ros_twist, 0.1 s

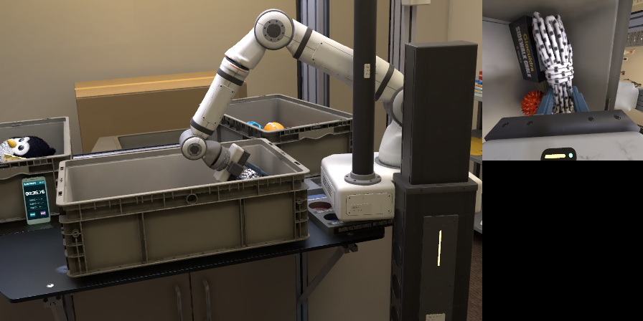R 138 394 110, 19 -80 -57, 14 -55 82, 33. Base. Camera -1403 472 626, 96 -2 -28, -3 -100 -5

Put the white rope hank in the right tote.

twist: {linear: {x: -0.030, y: 0.019, z: 0.178}, angular: {x: 0.00, y: 0.00, z: 0.00}}
gripper: {position: 0.024}
cmd_vel: {linear: {x: 0.000, y: 0.000}, angular: {z: 0.00}}
